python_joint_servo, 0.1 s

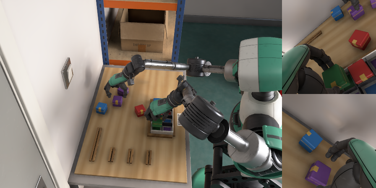R joints 73 27 -47 81 40 -80 30, 676 -136 73, -1 0 -100, 99 11 -1, 60, tips 15 9 124, 24 84 125, 6 84 125, -10 40 66, -22 39 60. L joints 144 13 -121 120 80 -67 114, 451 -15 96, 1 0 -100, -99 -15 -1, 40, tips 15 -18 124, 23 -73 125, 7 -73 125, -10 -42 56, -22 -42 51. Torso joints 180. Base. Camera 345 778 1016, 16 -70 -70, -97 -23 1
right.servo_j([1.279, 0.473, -0.816, 1.419, 0.699, -1.396, 0.517])
right.gripper.move(0.060)
right.move_thumb(0.015, 0.009, 0.124)
right.move_index(0.024, 0.084, 0.125)
right.move_middle(0.006, 0.084, 0.125)
right.move_ring(-0.010, 0.040, 0.066)
right.move_little(-0.022, 0.039, 0.060)
left.servo_j([2.517, 0.233, -2.117, 2.093, 1.401, -1.163, 1.998])
left.gripper.move(0.040)
left.move_thumb(0.015, -0.018, 0.124)
left.move_index(0.023, -0.073, 0.125)
left.move_middle(0.007, -0.073, 0.125)
left.move_ring(-0.010, -0.042, 0.056)
left.move_little(-0.022, -0.042, 0.051)
torso.move(0.180)
base.move(0.000, 0.000, 0.000)

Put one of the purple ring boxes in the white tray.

right.servo_j([1.266, 0.471, -0.821, 1.409, 0.691, -1.376, 0.514])
right.gripper.move(0.051)
right.move_thumb(0.015, 0.014, 0.124)
right.move_index(0.024, 0.079, 0.125)
right.move_middle(0.006, 0.079, 0.125)
right.move_ring(-0.010, 0.040, 0.065)
left.servo_j([2.507, 0.227, -2.121, 2.088, 1.393, -1.160, 2.002])
left.gripper.move(0.025)
left.move_thumb(0.015, -0.030, 0.122)
left.move_index(0.023, -0.067, 0.124)
left.move_middle(0.006, -0.067, 0.124)
left.move_ring(-0.011, -0.043, 0.056)
